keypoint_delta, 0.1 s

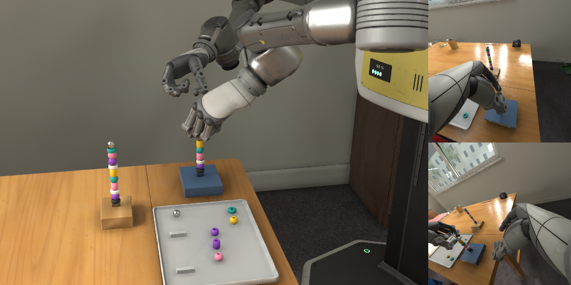R -64 478 1306, 15 53 -83, -98 0 -18, 15, tips 16 29 122, 18 73 123, 7 47 80, -11 44 71. L -31 495 1117, -32 88 37, 75 0 66, 3, tips 17 -37 122, 19 -64 124, 7 -47 72, -11 -45 65. Base. Camera 617, 0 42 91, 100 0 0

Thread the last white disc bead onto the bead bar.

R500500500505500501496500499t500500500i500500500m500500500r500500500 L500502499497499497504499503t500497499i500503499m500500500r500500500 B500500500
